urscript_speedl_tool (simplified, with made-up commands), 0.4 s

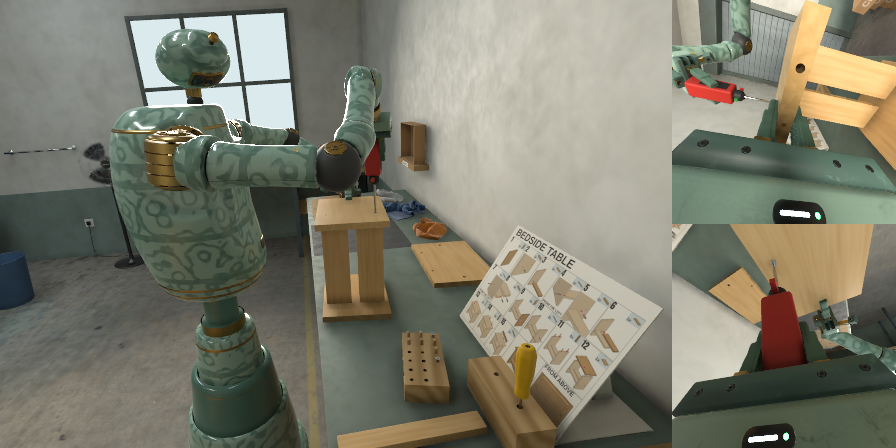R 91 164 1030, 13 87 48, -97 1 24, 42. L 21 332 1180, 0 0 -100, 0 100 0, 18. Base. Camera 1443, -2 32 95, 100 7 0

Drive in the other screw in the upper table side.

right: speedl(in_tool([-0.002, -0.002, -0.005, 0.00, 0.00, 0.00]), a=5)
right: rq_move(253)
left: speedl(in_tool([0.000, 0.000, 0.000, 0.00, 0.00, 0.00]), a=5)
left: rq_move(255)
set_base([0.000, 0.000, 0.000])
